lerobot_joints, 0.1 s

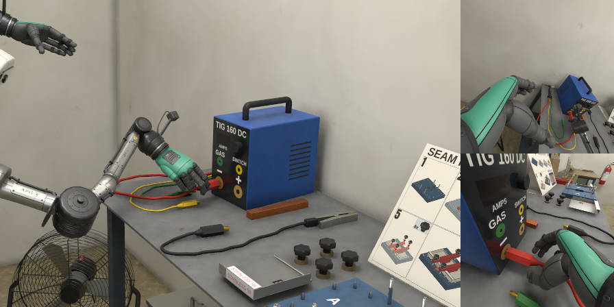R joints 84 22 -52 88 7 -107 114, 722 -169 46, 53 7 -84, 27 -96 9, 35, tips 15 22 124, 24 72 125, 6 72 125, -10 40 65, -22 39 59. L joints 121 75 -29 132 93 -92 115, 410 186 380, 49 -72 -49, -83 -56 -2, 96, tips 15 12 123, 21 -106 124, 4 -106 125, -13 -107 122, -28 -104 102. Torso joints 89. Base. Camera 143 -1715 663, 38 88 -30, 92 -39 4
{"right_j1.pos": 83.9, "right_j2.pos": 22.1, "right_j3.pos": -51.6, "right_j4.pos": 88.2, "right_j5.pos": 6.8, "right_j6.pos": -106.7, "right_j7.pos": 114.4, "right_grip.pos": 36, "right_thumb_x.pos": 14.6, "right_thumb_y.pos": 22.1, "right_thumb_z.pos": 123.9, "right_index_x.pos": 24.0, "right_index_y.pos": 72.0, "right_index_z.pos": 125.1, "right_middle_x.pos": 6.3, "right_middle_y.pos": 71.9, "right_middle_z.pos": 125.3, "right_ring_x.pos": -10.1, "right_ring_y.pos": 39.9, "right_ring_z.pos": 65.3, "right_little_x.pos": -21.6, "right_little_y.pos": 39.4, "right_little_z.pos": 59.4, "left_j1.pos": 121.0, "left_j2.pos": 74.7, "left_j3.pos": -29.4, "left_j4.pos": 132.2, "left_j5.pos": 92.9, "left_j6.pos": -91.7, "left_j7.pos": 115.3, "left_grip.pos": 100, "left_thumb_x.pos": 15.0, "left_thumb_y.pos": 12.0, "left_thumb_z.pos": 123.1, "left_index_x.pos": 21.1, "left_index_y.pos": -105.6, "left_index_z.pos": 124.2, "left_middle_x.pos": 4.0, "left_middle_y.pos": -106.2, "left_middle_z.pos": 125.3, "left_ring_x.pos": -12.6, "left_ring_y.pos": -106.9, "left_ring_z.pos": 121.5, "left_little_x.pos": -28.1, "left_little_y.pos": -104.4, "left_little_z.pos": 102.2, "t1.pos": 89.2, "forward.pos": 0.0, "left.pos": 0.0, "turn_left.pos": 0.0}

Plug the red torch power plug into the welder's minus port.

{"right_j1.pos": 84.0, "right_j2.pos": 22.0, "right_j3.pos": -51.5, "right_j4.pos": 88.1, "right_j5.pos": 6.8, "right_j6.pos": -106.8, "right_j7.pos": 114.3, "right_grip.pos": 30, "right_thumb_x.pos": 14.6, "right_thumb_y.pos": 26.1, "right_thumb_z.pos": 123.9, "right_index_x.pos": 24.0, "right_index_y.pos": 68.0, "right_index_z.pos": 125.1, "right_middle_x.pos": 6.3, "right_middle_y.pos": 66.9, "right_middle_z.pos": 125.3, "right_ring_x.pos": -10.1, "right_ring_y.pos": 40.3, "right_ring_z.pos": 65.8, "right_little_x.pos": -21.0, "right_little_y.pos": 39.7, "right_little_z.pos": 58.6, "left_j1.pos": 121.0, "left_j2.pos": 74.7, "left_j3.pos": -29.4, "left_j4.pos": 132.3, "left_j5.pos": 92.9, "left_j6.pos": -91.7, "left_j7.pos": 115.3, "left_grip.pos": 100, "left_thumb_x.pos": 15.0, "left_thumb_y.pos": 12.0, "left_thumb_z.pos": 123.1, "left_index_x.pos": 21.1, "left_index_y.pos": -105.6, "left_index_z.pos": 124.2, "left_middle_x.pos": 4.0, "left_middle_y.pos": -106.2, "left_middle_z.pos": 125.3, "left_ring_x.pos": -12.6, "left_ring_y.pos": -106.9, "left_ring_z.pos": 121.5, "left_little_x.pos": -28.1, "left_little_y.pos": -104.4, "left_little_z.pos": 102.2, "t1.pos": 89.2, "forward.pos": 0.0, "left.pos": 0.2, "turn_left.pos": 0.0}
